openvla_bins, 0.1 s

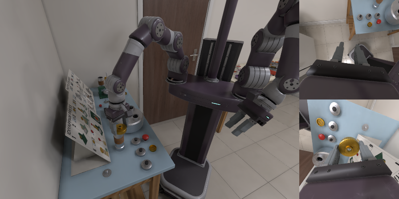R -138 134 665, -2 86 51, -64 38 -67, 59. L 322 112 549, -58 73 37, -10 -51 85, 34. Base. Camera 690, 2 -86 -52

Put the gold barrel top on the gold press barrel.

127 118 124 128 124 126 121 128 128 128 128 128 128 93 128 128 128
